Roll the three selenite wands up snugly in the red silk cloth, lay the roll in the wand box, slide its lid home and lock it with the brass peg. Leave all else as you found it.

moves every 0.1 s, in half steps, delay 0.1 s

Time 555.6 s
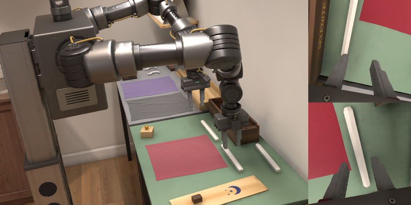C524 R551677530500600500598500519038e536571483 L528663594500600500402500478037e498556633

hold
hold
R500514500
R498530500
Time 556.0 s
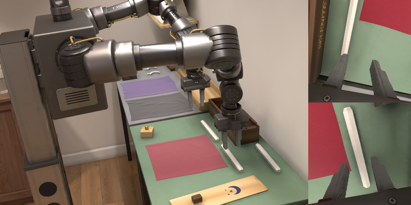C524 R551678531500600500598500519038e536571484 L528663594500600500402500478037e498556633

R498548500
R498556500
R498552500
R500538500
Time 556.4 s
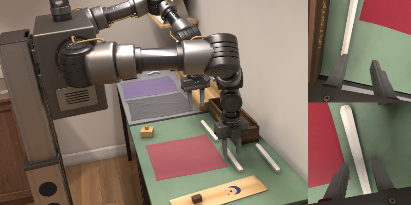C524 R551688531500600500598500519038e536579486 L528663594500600500403500478037e498556633

R500520500
hold
hold
R500502500500500500476
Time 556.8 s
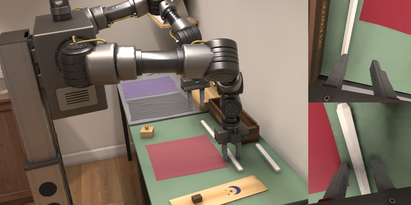C524 R551690531500600500598500519038e536580486 L528663594500600500403500478037e498556633

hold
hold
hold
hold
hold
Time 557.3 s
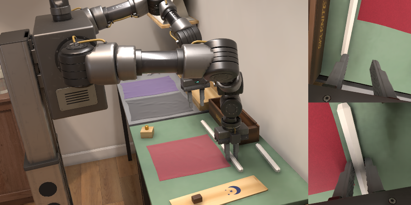C524 R551690531500600500598501519019e536581486 L528663594500600500403500478037e498556633

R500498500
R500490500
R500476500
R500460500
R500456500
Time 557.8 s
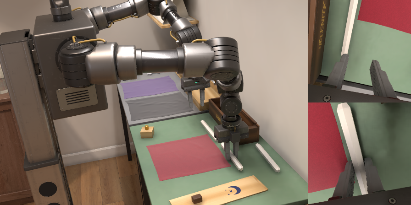C524 R551686531500600500598500519019e536578485 L528663594500600500403500478037e498556633

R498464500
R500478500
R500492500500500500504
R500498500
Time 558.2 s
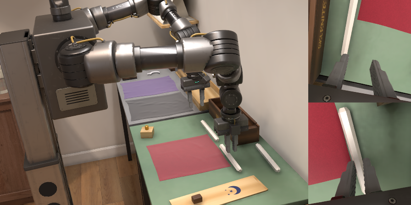C524 R551681531500600500598500519014e536574484 L528663594500600500403500478037e498556633

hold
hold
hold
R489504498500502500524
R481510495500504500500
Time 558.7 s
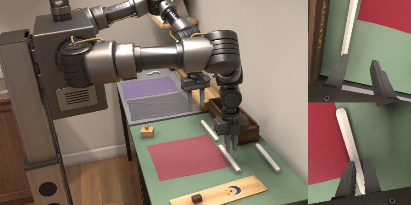C524 R550681531500600500598500518014e536574484 L528663594500600500403500478037e498556633

R481526495
R489540498e500540500
R498544498e498546498
R500534500e498538498
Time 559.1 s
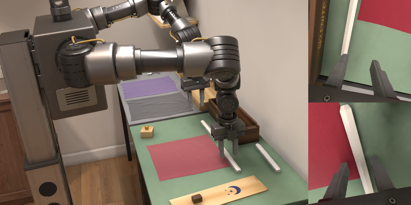C524 R548688530500600500599500517038e536580483 L528664594500600500402500478037e497557633

R502516498e497518496
R498508500
hold
R498502500500500500476
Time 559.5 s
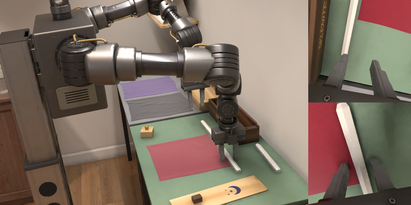C524 R548690530500600500599500517038e536583483 L528663594500600500403500478037e498556633

hold
hold
hold
hold
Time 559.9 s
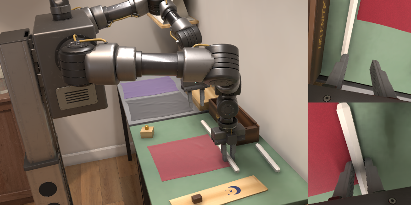C524 R548690530500600500599500517019e536583483 L528663594500600500403500478037e498556633

hold
R500500500
R500494500
R500484500
R500468500
R500456500
R500458500
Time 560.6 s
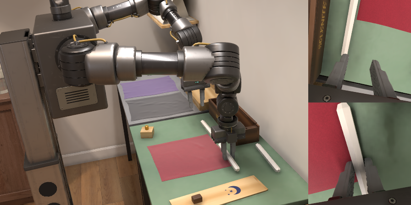C524 R548686530500600500599500517019e536579482 L528663594500600500403500478037e498556633

R500470500
R500484502
hold
hold
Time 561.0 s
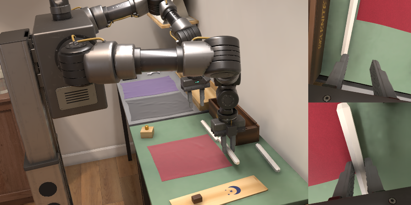C524 R548681530500600500599500517019e536577481 L528663594500600500403500478037e498556633

hold
R489500504
R473500511
R449500521500498500500
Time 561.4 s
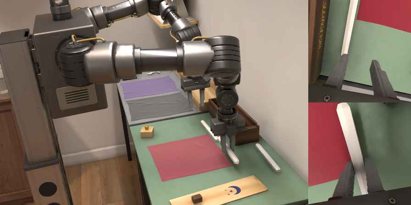C524 R546681531500600500599500517019e536577481 L528663594500600500403500478037e498556633

R426498531500496500500
R407498540500496500500
R400500546500496500500
R396504546
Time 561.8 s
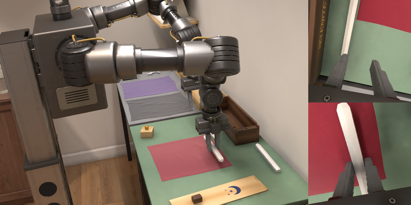C524 R530681538500600500598500519019e536578487 L528663594500600500403500478037e498556633

R404510543500496500500
R434526528
R466540514
R490542504500500502500e496528513
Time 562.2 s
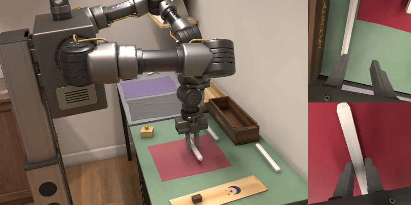C524 R516686544500600500598500521019e535584496 L528663594500600500403500478037e498556633

R498532500500500500510
R500516500500500500506
R498504500
hold
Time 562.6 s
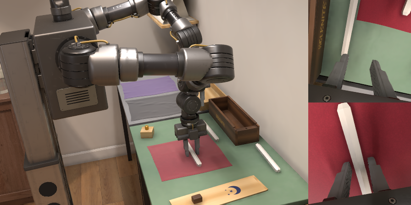C524 R516690544500600500598500521025e535586497 L528663594500600500402500478037e498556633

hold
hold
R500488500
R504474499500500500513
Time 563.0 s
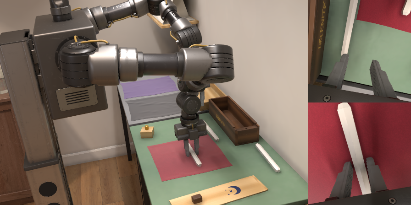C524 R516690544500600500598500521025e535586497 L528663594500600500403500478037e498556633

R525460494
R555458487500502500500
R587466477
R608480469500504500500
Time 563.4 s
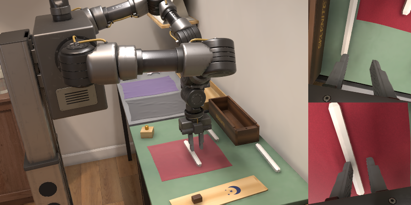C524 R525682542500600500598500520025e536579492 L528663594500600500403500478037e498556633

R620490465
R624490466500504500500
R622488469
R622488467500504500500
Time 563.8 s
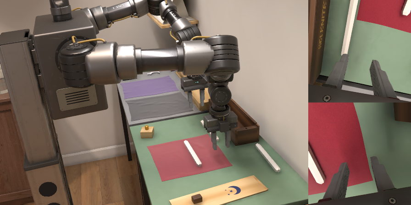C524 R548680535499600500598501518038e536577486 L528663594500600500403500478037e498556633

R622488467500504498500
R620488467500504498500
R611490471
R597492475500502498500
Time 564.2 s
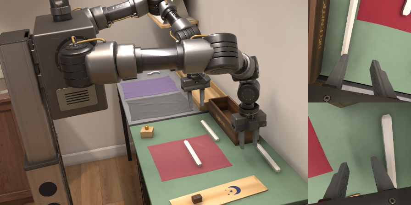C524 R571678529499600500599501516038e536577489 L528663594500600500403500478037e498556633

R572494482500502498500
R545496490
R521498494
hold
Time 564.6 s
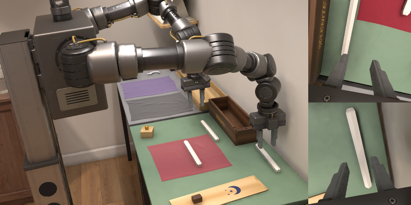C524 R582677526500600500599500515038e536579495 L528663594500600500403500478037e498556633

hold
hold
R498514500
R498530500
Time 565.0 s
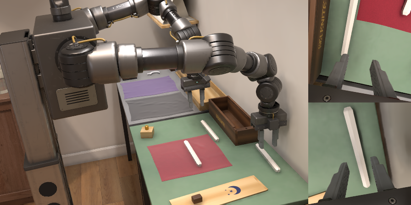C524 R582678526500600500599500515038e536579495 L528663594500600500403500478037e498556633

R496550501
R498556502500502500500
R498552502
R500538500
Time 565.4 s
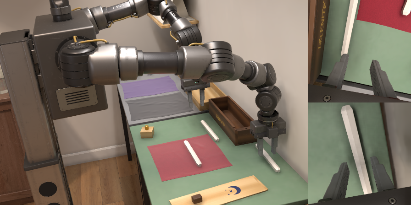C524 R582688526500600500599500514038e534587499 L528663594500600500403500478037e498556633

R500520500
hold
hold
R500500500500500500476
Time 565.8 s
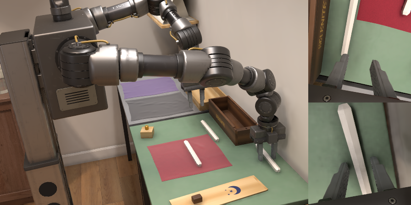C524 R582690526500600500599500514038e534589499 L528663594500600500403500478037e498556633

hold
hold
hold
hold
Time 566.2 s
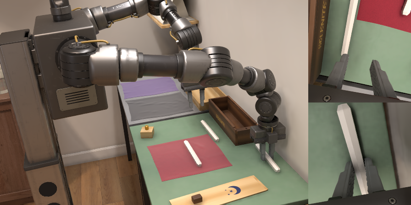C524 R582690526500600500599500514019e534589500 L528663594500600500403500478037e498556633

hold
R500498500
R500490500
R500482500
R500466500
R498458500
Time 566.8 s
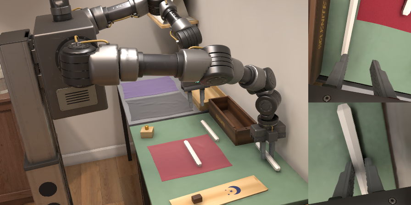C524 R582688526500600500599500514019e534587498 L528663594500600500403500478037e498556633

R500458500
R498470500
hold
R500494500
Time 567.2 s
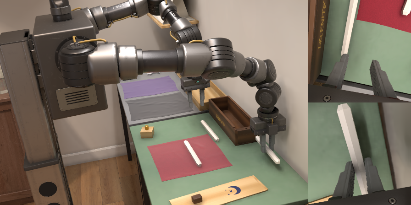C524 R582681526500600500599500514019e535582496 L528663594500600500403500478037e498556633

hold
hold
R496486501e500498490
R490470502e503480481
R479442506e507456468
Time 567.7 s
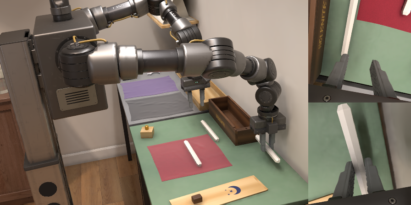C524 R581679526500600500599500514019e535581494 L528663594500600500403500478037e498556633

R461426509500498500500
R432436516
R402464519
R382490524500498502500
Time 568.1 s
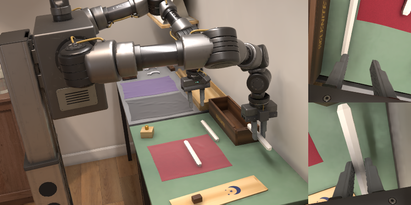C524 R569668529501600500599499515019e536571485 L528663594500600500403500478037e498556633

R380502525500496502500
R381514527500496502500
R381524527
R381532527500498502500
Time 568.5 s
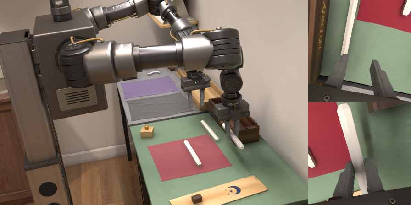C524 R547670534501600500599499517019e536572481 L528663594500600500403500478037e498556633

R381532527500496502500
R383534526
R385534526500496500500e498530549
R387536526
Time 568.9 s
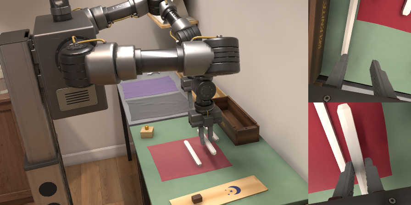C524 R524677539500600500598500519019e536579487 L528663594500600500403500478037e498556633

R395538524500496500500
R423548515
R459552507
R486548502
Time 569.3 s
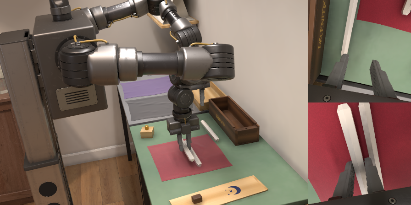C524 R509685542500600500598500521019e535587495 L528663594500600500403500478037e498556633

R496534501500500500510
R500518500500500500506
hold
hold
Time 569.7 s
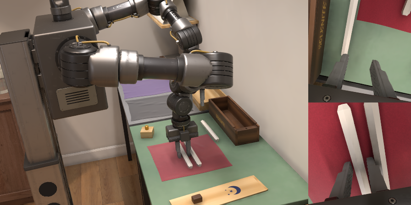C524 R508690542500600500598500521025e534591496 L528663594500600500402500478037e498556633

hold
R500492498
R502484500
R509474503
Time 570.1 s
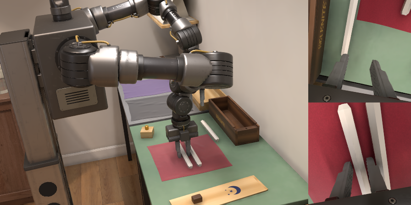C524 R508689542500600500598500521025e534590496 L528663594500600500403500478037e498556633

R515472504
R521478504
R519490503500500500540
R514498502500500500540
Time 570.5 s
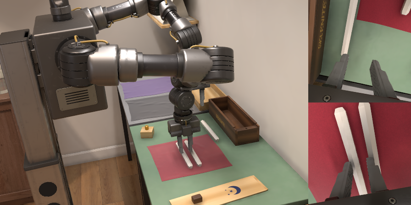C524 R512685543500600500598500521025e535587495 L528663594500600500403500478037e498556633

R506500501500500500540
R500498500500500500529
hold
hold
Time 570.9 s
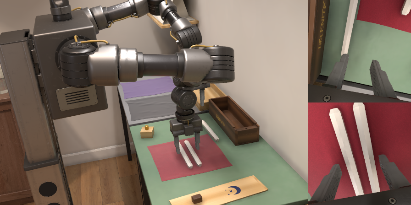C524 R512685543500600500598500521066e535586495 L528663594500600500403500478037e498556633

R500502500
R500510500
R500520500
R500526500
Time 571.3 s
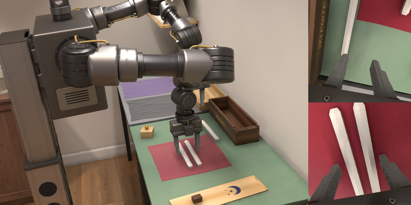C524 R512686543500600500598500521066e535588495 L528663594500600500403500478037e498556633

R500524500
R498516500
R500506500
hold
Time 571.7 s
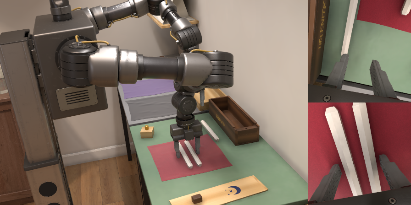C524 R512690543500600500598500521066e534591495 L528663594500600500403500478037e498556633

R500500500500500500474
hold
hold
hold
hold
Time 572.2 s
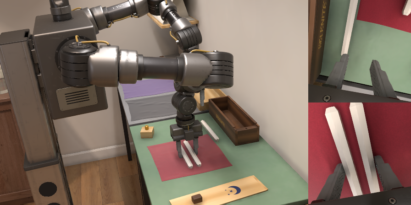C524 R512690543500600500598500521040e534591495 L528663594500600500403500478037e498556633

hold
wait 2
R500486500500500500507 L505506495
R502472498500504500500 L512516490
R509458490500522500500 L525532479
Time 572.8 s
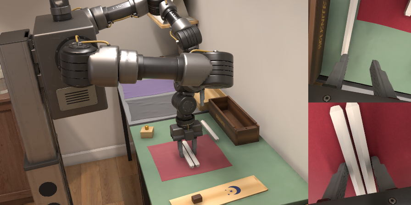C524 R512688543500600500598500521042e535589495 L528664593500600500403500478037e498558632

R517456479500546500500 L534544472e515558467
R529464469500570500500 L541550467e515568457
R536472461500586500500 L541552465
R537478457500594500500e502484443 L534540472
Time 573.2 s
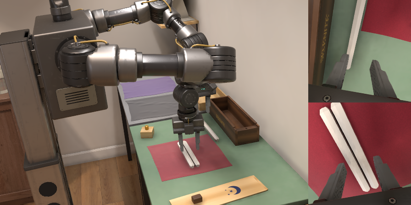C524 R516681539500600500599500487047e536584487 L535672588500600500403500478037e501569624

R539478457500598500500e500484443 L521526482
R537478457500598500500e498486443 L509510492
R538480459500598500500e497488446 Le500510500
R537480457500598500500
